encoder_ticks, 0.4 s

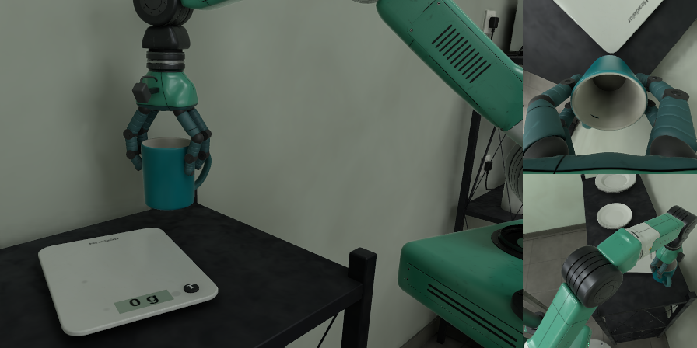R joints -51 40 67 0 73 1, 427 449 1166, 0 0 -100, 64 77 0, 71, tips 19 -45 146, 18 42 146, -18 43 146, -18 -44 146. Torso joints 910. Camera -324 639 1373, 86 -42 -28, -43 -90 3
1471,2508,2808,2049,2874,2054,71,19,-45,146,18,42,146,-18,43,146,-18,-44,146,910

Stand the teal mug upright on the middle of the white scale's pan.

1378,2527,2752,2049,2911,2147,56,18,-13,139,18,-3,132,-18,-3,132,-18,3,132,910
